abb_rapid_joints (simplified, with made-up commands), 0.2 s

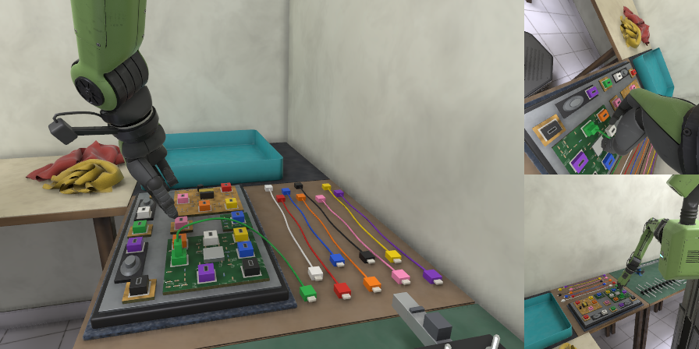R joints -62 80 120 -29 29, 247 -398 132, 5 -44 -89, 72 64 -28, 17, tips 15 25 124, 15 69 125, 7 44 72, -10 40 66. Torso joints 851. Base. Camera -192 -693 359, 90 28 -32, 30 -96 -1
MoveAbsJ [-62.2,80.4,120.4,-28.6,29.2], v10, fine, tool0;
g_MoveTo 16.6;
Set_thumb [15.0,24.7,124.2];
Set_index [14.9,68.7,125.4];
Set_middle [6.5,43.8,72.3];
Set_ring [-10.1,40.2,66.1];
Set_torso [851.4];
Set_base [0.0,0.0,0.0];

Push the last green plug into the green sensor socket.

MoveAbsJ [-63.1,83.9,125.6,-39.0,29.9], v300, fine, tool0;
g_MoveTo 16.3;
Set_thumb [14.8,24.2,124.3];
Set_index [14.9,68.8,125.3];
Set_middle [6.5,43.9,73.3];
Set_ring [-10.1,40.2,65.4];
